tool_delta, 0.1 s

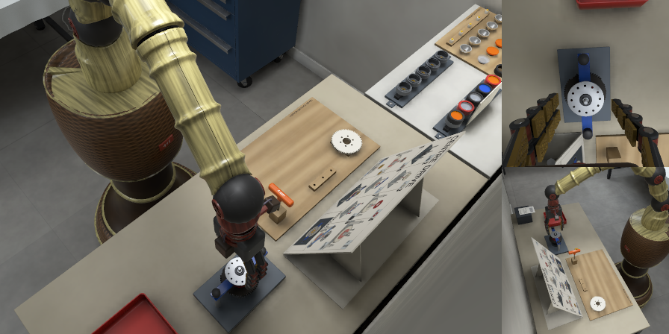R -13 890 357, 0 100 0, -69 0 72, 79. Base. Camera 1039, 1 83 56, 100 -1 0

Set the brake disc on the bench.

R499500500500500500500
